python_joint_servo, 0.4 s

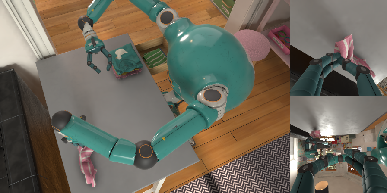R joints 100 93 -66 113 -15 51 8, 463 -110 897, -11 93 -35, -99 -11 0, 28, tips 0 -23 146, 12 22 146, -12 22 147. L joints 119 53 -71 70 92 -94 -7, 646 162 789, 1 -1 -100, -63 78 -2, 0, tips 0 5 145, 12 -3 146, -12 -3 147. Torso joints 274. Base. Camera 480 542 1740, -16 -47 -87, -95 30 2
right.servo_j([1.751, 1.617, -1.157, 1.968, -0.265, 0.897, 0.142])
right.gripper.move(0.028)
right.move_thumb(0.000, -0.023, 0.146)
right.move_index(0.012, 0.022, 0.146)
right.move_middle(-0.012, 0.022, 0.147)
left.servo_j([2.085, 0.926, -1.240, 1.221, 1.606, -1.637, -0.122])
left.gripper.move(0.000)
left.move_thumb(0.000, 0.005, 0.145)
left.move_index(0.012, -0.003, 0.146)
left.move_middle(-0.012, -0.003, 0.147)
torso.move(0.274)
base.move(0.000, 0.000, 0.000)

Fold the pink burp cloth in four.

left.servo_j([2.113, 0.949, -1.219, 1.267, 1.626, -1.683, -0.088])
left.gripper.move(0.001)
left.move_thumb(0.000, -0.018, 0.130)
left.move_index(0.012, 0.015, 0.136)
left.move_middle(-0.012, 0.017, 0.135)
